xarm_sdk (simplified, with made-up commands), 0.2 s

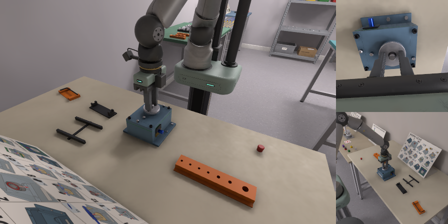R 511 16 99, 0 0 -100, -100 0 0, 26. Base. Camera 919 285 421, -72 -37 -59, -47 88 4
arm.set_servo_cartesian([510.9, 16.1, 99.0, -179.8, 0.1, -90.0])
arm.set_gripper_position(198)
base.move(0.0, 0.0, 0.0)

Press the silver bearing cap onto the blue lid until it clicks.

arm.set_servo_cartesian([510.2, 15.4, 88.0, -179.8, 0.0, -90.0])
arm.set_gripper_position(197)
base.move(0.0, -0.1, 0.0)
